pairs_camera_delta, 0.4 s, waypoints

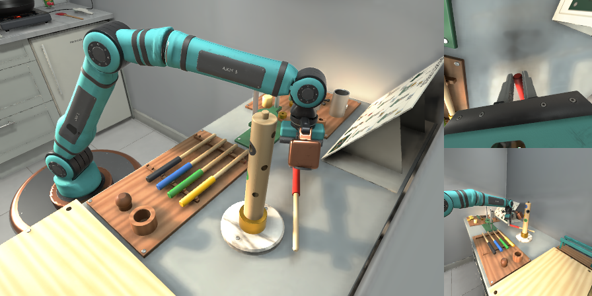R 214 43 834, 0 86 52, 98 10 -17, 18. Camera 580, -2 -79 -61

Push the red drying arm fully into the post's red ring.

position x=-8 y=-152 z=-7 rotation rx=+5.6 ry=-2.6 rz=+2.8 grip=-18
